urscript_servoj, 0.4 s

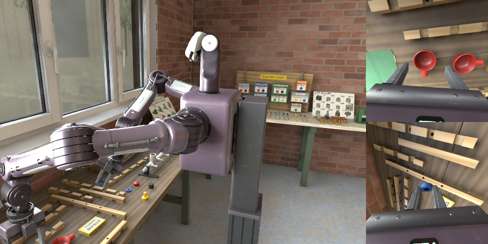R joints 109 6 -128 100 -40 -13 74, 514 52 124, 42 22 -88, -85 -25 -47, 24. L joints 99 57 -124 76 -65 11 -82, 516 431 80, 0 -1 -100, -22 -97 1, 82. Torso joints 741. Base. Camera -150 905 692, 31 -91 -27, -95 -32 2
servoj([1.9028, 0.1043, -2.2268, 1.7513, -0.6937, -0.2272, 1.2989]) # right
rq_move(199) # right
servoj([1.7327, 0.9888, -2.1719, 1.3295, -1.1278, 0.1959, -1.4372]) # left
rq_move(65) # left
set_torso([0.741])
set_base([0.000, 0.000, 0.0000])

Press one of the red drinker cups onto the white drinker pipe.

servoj([1.9614, 0.3170, -2.2451, 2.0086, -0.8437, -0.3168, 0.5498]) # right
rq_move(255) # right
servoj([1.7071, 0.9858, -2.1612, 1.3077, -1.1196, 0.1914, -1.6493]) # left
set_base([0.000, 0.000, 0.0003])
